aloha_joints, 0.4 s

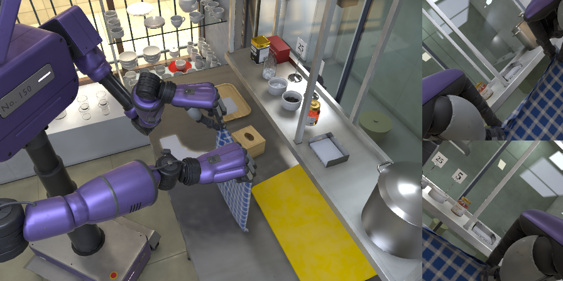R joints 100 17 -109 85 20 -20 84, 946 140 443, 43 38 -82, 57 59 58, 0, tips 27 67 219, 29 93 221, 11 79 110, -17 75 98, -38 73 89. L joints 31 7 -21 131 -28 -104 22, 753 332 446, 42 25 -87, -82 -30 -48, 0, tips 27 -65 218, 29 -91 220, 11 -79 109, -18 -75 98, -38 -73 89. Torso joints 670. Camera 1171 -641 1476, -29 62 -73, 91 42 -1
[0.533, 0.120, -0.365, 2.286, -0.488, -1.808, 0.382, 0.00, 0.027, -0.065, 0.218, 0.029, -0.091, 0.220, 0.011, -0.079, 0.109, -0.018, -0.075, 0.098, -0.038, -0.073, 0.089, 1.738, 0.300, -1.902, 1.476, 0.344, -0.352, 1.465, 0.00, 0.027, 0.067, 0.219, 0.029, 0.093, 0.221, 0.011, 0.079, 0.110, -0.017, 0.075, 0.098, -0.038, 0.073, 0.089, 0.670]

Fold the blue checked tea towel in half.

[0.586, 0.167, -0.326, 2.237, -0.431, -1.786, 0.391, 0.00, 0.027, -0.080, 0.214, 0.032, -0.077, 0.216, 0.011, -0.079, 0.109, -0.018, -0.075, 0.098, -0.038, -0.073, 0.089, 1.718, 0.232, -1.867, 1.374, 0.325, -0.348, 1.467, 0.00, 0.028, 0.083, 0.214, 0.031, 0.077, 0.216, 0.012, 0.079, 0.110, -0.018, 0.076, 0.097, -0.038, 0.072, 0.090, 0.671]
